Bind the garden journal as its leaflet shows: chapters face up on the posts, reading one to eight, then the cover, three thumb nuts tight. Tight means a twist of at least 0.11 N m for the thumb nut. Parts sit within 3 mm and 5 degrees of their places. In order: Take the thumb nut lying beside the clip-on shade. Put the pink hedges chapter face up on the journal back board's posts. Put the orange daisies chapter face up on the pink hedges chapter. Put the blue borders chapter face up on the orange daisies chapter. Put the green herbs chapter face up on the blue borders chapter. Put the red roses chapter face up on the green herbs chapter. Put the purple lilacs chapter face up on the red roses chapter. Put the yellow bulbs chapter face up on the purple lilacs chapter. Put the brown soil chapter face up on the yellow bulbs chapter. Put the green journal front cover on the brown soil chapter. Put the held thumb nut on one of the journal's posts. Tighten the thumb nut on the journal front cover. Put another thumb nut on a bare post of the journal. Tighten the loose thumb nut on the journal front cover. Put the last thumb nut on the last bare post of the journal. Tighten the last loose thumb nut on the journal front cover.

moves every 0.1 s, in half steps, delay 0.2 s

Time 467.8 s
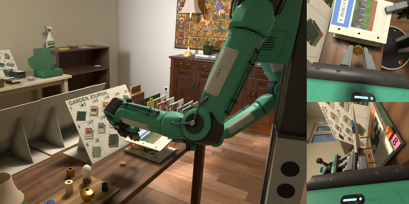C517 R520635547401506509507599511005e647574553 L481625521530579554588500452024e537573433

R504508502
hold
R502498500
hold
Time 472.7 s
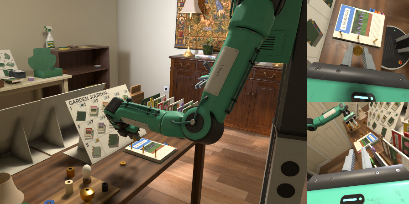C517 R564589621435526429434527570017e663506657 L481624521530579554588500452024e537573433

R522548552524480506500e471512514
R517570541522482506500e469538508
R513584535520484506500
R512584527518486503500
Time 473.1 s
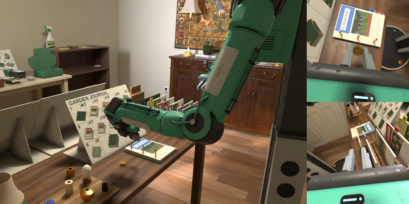C517 R569596635446538425422511562017e658505661 L481624521529579554588500452024e537573433

R511566517514490501500
R507544509510494501500
R504520502
R502504500
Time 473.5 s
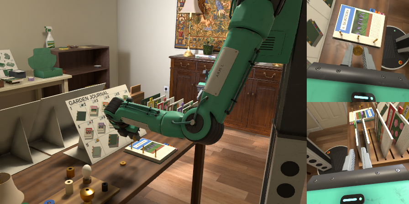C517 R572613641452545425416501554017e654518658 L481625521530579554588500452024e537573433

R502498498502500500500
hold
R500498498
R498500494
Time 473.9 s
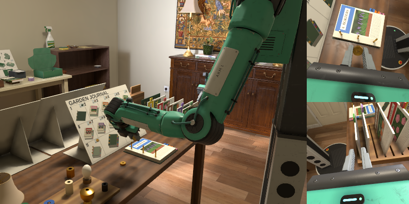C517 R572616642453547425415500553017e654520658 L481625521530579554588500452024e537573433

R495504488
R488510477
R482516469
R479518462
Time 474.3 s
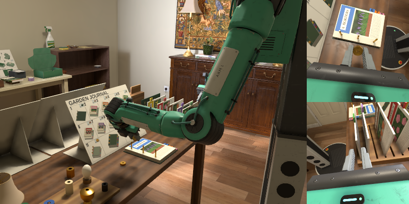C517 R571617641453547425415499553017e654521657 L481625521530579554588500452024e537573433

R479518462
R482516469
R488512475
R493506483
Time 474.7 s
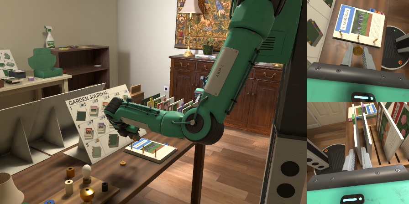C517 R567621634453547425415500553017e653527655 L481625521530579554588500452024e537573433

R497504490
hold
hold
R502496498500500500483
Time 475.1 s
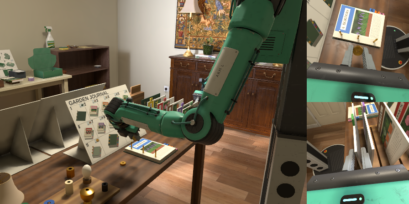C517 R564623630453547425415499553017e652530654 L481625521530579554588500452024e537573433

hold
hold
R502498498
R502496498
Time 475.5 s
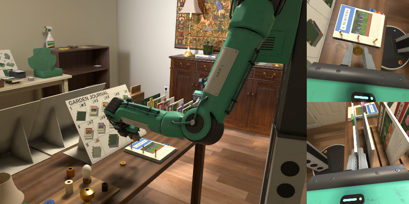C517 R564623630453547425415500553005e652530654 L481625521530579554588500452024e537573433

R500488498
R500474498
R502454498
R502434496498500502500
R500416496492500505500
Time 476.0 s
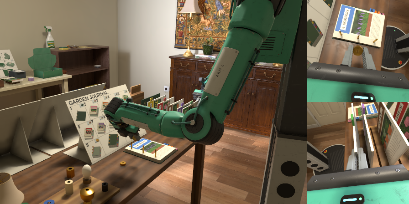C517 R564621630453547425415500553005e652527655 L481625521530579554588500452024e537573433

R500404496487500509500e506434523
R500394496483500511500
R500388494479500512500
R499392492477500512500
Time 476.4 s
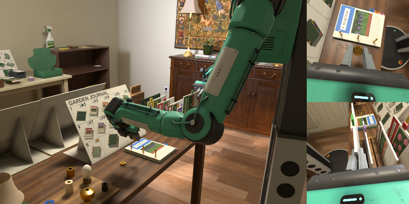C517 R564604630451542424416499554005e655514660 L481625521530579554588500452024e537573433

R497402488477502510500e531482488
R490426477475508506500e538514475
R483454465474514500500e530530474
R475476454472518496500
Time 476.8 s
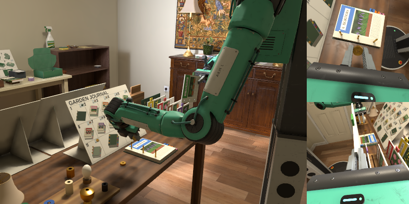C517 R563582629448526419416501554005e659503661 L481625521530579554588500452024e537573433

R472492448473520492500
R470498446471522490500
R470500448473522490500
R472500448473522490500e510544475
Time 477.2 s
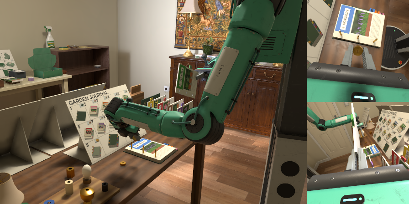C517 R559576622440513421422513562005e664510655 L481625521530579554588500452024e537573433

R472500446471520490500
R472500446473520488500
R470500448473522488500
R472502448473522490500
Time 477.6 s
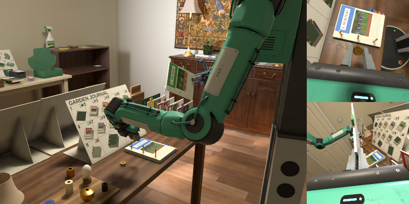C517 R552576610428503430435533568005e666520650 L481624521530579554588500452024e537573433

R474506446471522490500
R476516444471520490500
R478526444473520490500
R480536444473522490500
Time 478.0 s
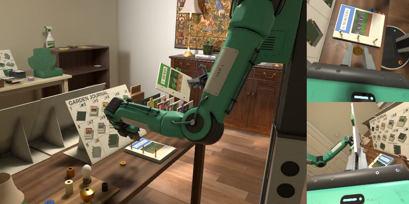C517 R544577598417495445452555568005e670533639 L481625521530579554588500452024e537573433

R482542442473522490500
R485546441473520490500e501562410
R485548441473520490500e499556406
R483548440471522490500e498554396
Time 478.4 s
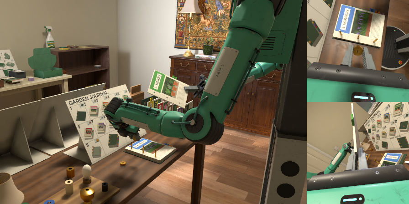C517 R539585586408492461468572561005e672548621 L481625521530579554588500452024e537573433

R482546442473522490500e496546391
R484546443473520490500e493540389
R484550443473520490500e489534387
R482558446473520490500e478530392
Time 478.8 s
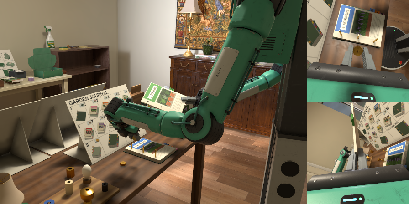C517 R536595575403493476481585550005e671559599 L481625521530579554588500452024e537573433

R480568452473520490500e468528399
R475580460475520490500
R473590464477518490500
R473590466479516490500
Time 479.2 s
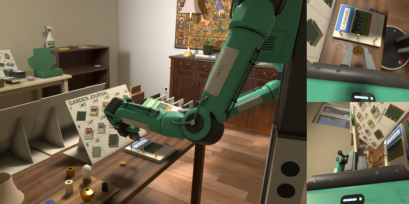C517 R531609562400498494496595530005e667566575 L481625521530579554588500452024e537573433

R475584466481514492500
R480560472486508495500
R488536479494504498500
R495516490498502500500
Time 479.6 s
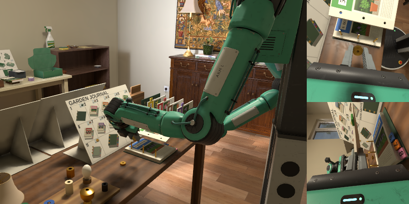C517 R525629554400505507506599514005e654572559 L481625521530579554588500452024e537573433

hold
hold
hold
R502498498
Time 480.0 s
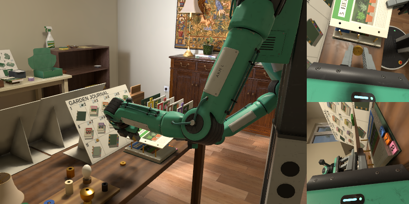C517 R522634551401506509507599511005e650573555 L481625521530579554588500452024e537573433

R498500496
R497500492
R497500492
R499500492
R499498492
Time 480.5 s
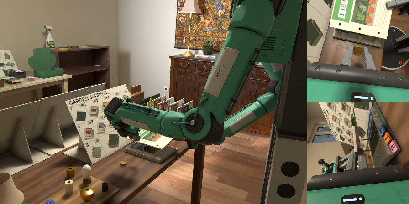C517 R522634550401506509507599511005e649573555 L481625521530579554588500452024e537573433

R497498492
R497498492
R496500494
R498502494
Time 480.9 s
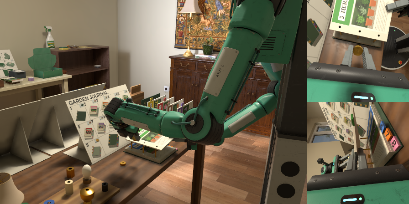C517 R521635548401506509507599511005e648574553 L481625521530579554588500452024e537573433

R498504496
R500506498
R502508500
R504508502
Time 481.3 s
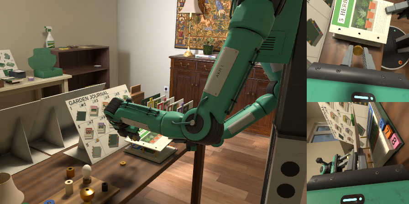C517 R520635547401506509507599511005e647574553 L481625521530579554588500452024e537573433

R502506502
R502502500
hold
hold
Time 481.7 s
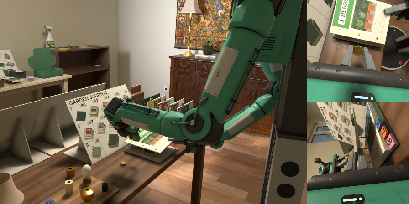C517 R520637547401506509507599511005e646575553 L481625521530579554588500452024e537573433

hold
R502502500
R502508502
R502516502
R502522500e483508511
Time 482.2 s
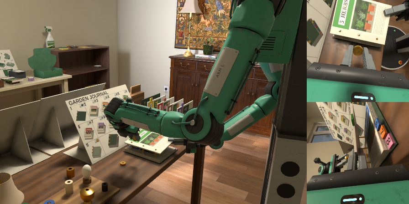C517 R520638547401506509507599511005e645575553 L481625521530579554588500452024e537573433

R502522500
R502518502
R502512502
R502506500500500500514
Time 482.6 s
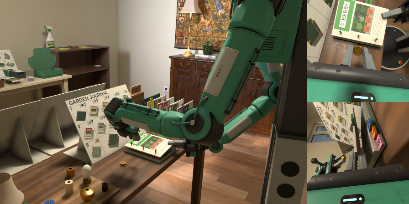C517 R520643547401506509507599511005e642576554 L481625521530579554588500452024e537573433

R502502500500500500505
hold
hold
R502498500
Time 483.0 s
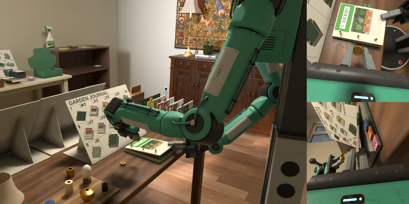C517 R520644547401506509507599511009e641576555 L481625520530579554588500452024e537573433

R510498499
R520496500
R534496499
R544492497502500500508
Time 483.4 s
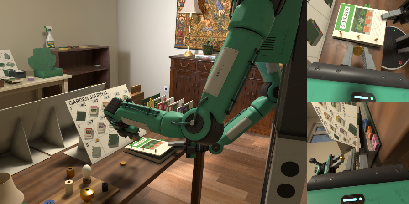C517 R521644547401506509507599511009e641576555 L481625521530579554588500452024e537573433

R548476502506496500500
R543454509510490503500
R535430517518484505500
R529410520523482508500
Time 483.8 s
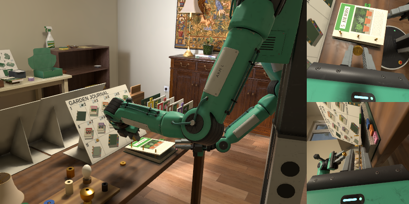C517 R530641547400506507507599514017e649574555 L481625520530579554588500452024e537573433

R526400522525480508500e567470569
R524398522526478506500
R524400526526478506500
R524406530525478508500
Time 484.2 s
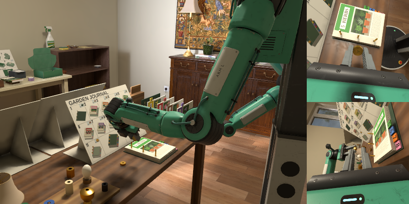C517 R536621551400502493500595531017e664568566 L481625521530579554588500452024e537573433

R519418546525478508500
R511432561525478508500
R506448577525478508500
R503456591527476508500
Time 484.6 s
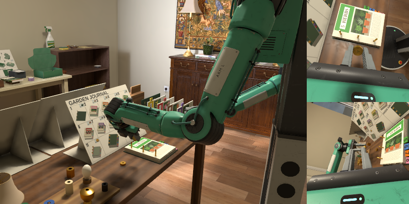C517 R540604558402501479491588546017e674560586 L481625521530579554588500452024e537573433

R501460594527476508500
R501460594527478508500e471438640
R501462592527478508500e468430628
R501464592528478506500
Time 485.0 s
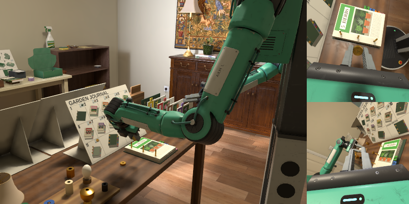C517 R540593579408502460475575562017e672551616 L481625521530579554588500452024e537573433

R501466590528478506500
R501472590528478506500
R499486590528478506500
R495498590527478508500
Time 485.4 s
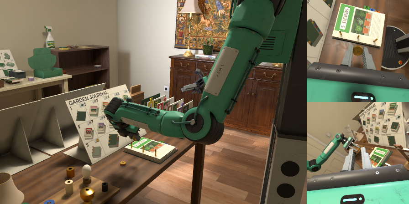C517 R540585599416508446461559570017e665534642 L481625521530579554588500452024e537573433

R493506590525478508500e452456552
R495510588528478506500e448462546
R495512590528478506500e453472536
R495514588528478506500
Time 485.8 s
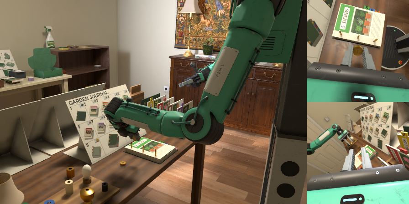C517 R539586620426516435446542573017e656521656 L481625521530579554588500452024e537573433

R493514588528478506500
R495514588528478506500
R495518586528478506500
R496528580526478506500
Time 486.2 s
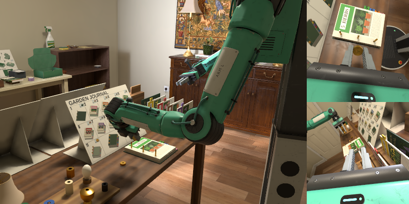C517 R538589637435526429434526570017e646517662 L481625521530579554588500452024e537573433

R499550564524480506500
R502570548522484504500
R503582536520486504500
R504584530520486504500
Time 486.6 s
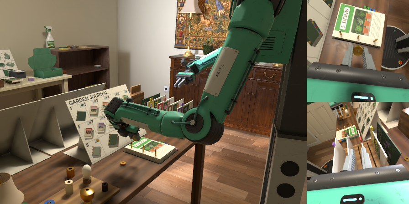C517 R537596655446537425422510562017e637524663 L481625521530579554588500452024e537573433

R504568520516490503500
R503542512510494503500
R502520504
hold
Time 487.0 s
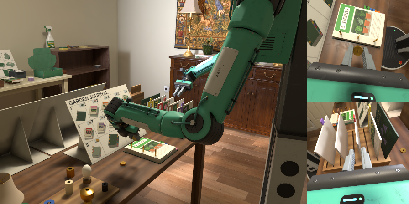C517 R538614663452546425416500554017e628536659 L481625521530579554588500452024e537573433

hold
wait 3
R502496496
hold
R500496496
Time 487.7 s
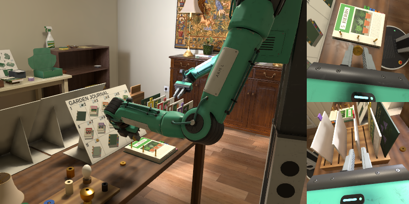C517 R538616663453547425415499553017e626538658 L481625521530579554588500452024e537573433

hold
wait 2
R498500494
R495504488
R490510477
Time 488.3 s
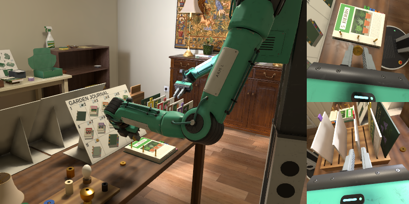C517 R538616663452547425415499553017e626537658 L481625521530579554588500452024e537573433

R484514469
R479518462
R479518462
R482516469
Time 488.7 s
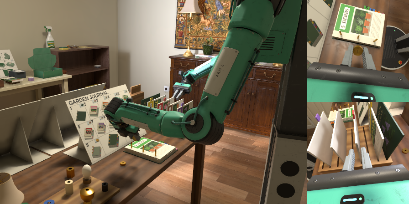C517 R535618659452547425416499554017e625539657 L481625521530579554588500452024e537573433

R488514473
R493508483
R497502490
hold
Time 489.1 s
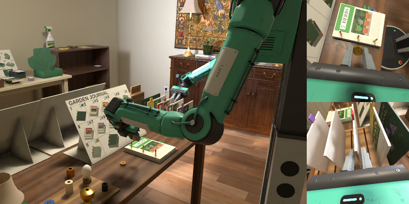C517 R531623652453547425415499553017e623543655 L481625521530579554588500452024e537573433

hold
R502498498500500500483
hold
hold
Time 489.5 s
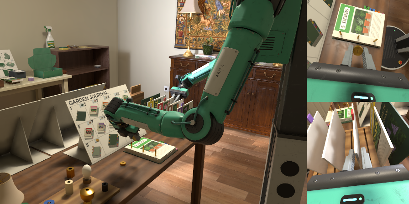C517 R531623651452547425415499553017e623544654 L481625521530579554588500452024e537573433

hold
R502494498
R502486498
R500474498
R500452496
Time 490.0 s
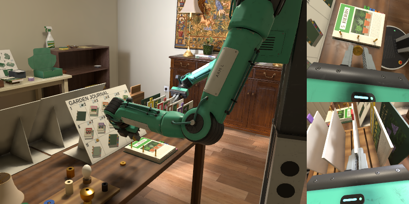C517 R531623651453547425416500554005e623543654 L481625521530579554588500452024e537573433

R502434498498500502500
R502416498492498505500
R500404496487498509500e520454524
R500392494483500511500e522452522
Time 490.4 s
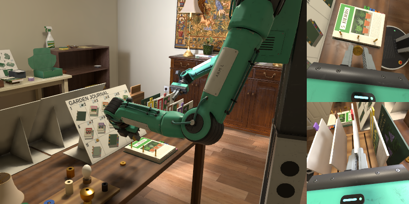C517 R530616651453547426416500554005e627538658 L481625521530579554588500452024e537573433

R500388494479500510500
R503392492479500512500
R503400484477504510500
R507428464476508504500
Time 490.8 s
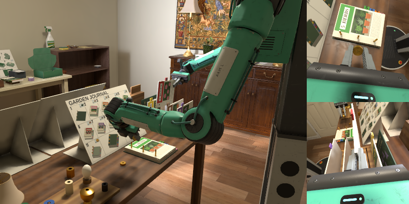C517 R530592651450535421415500553005e633527662 L481624521530579554588500452024e537573433

R510456445474514498500
R514480429472518494500
R516492421471520492500
R518498417471520492500
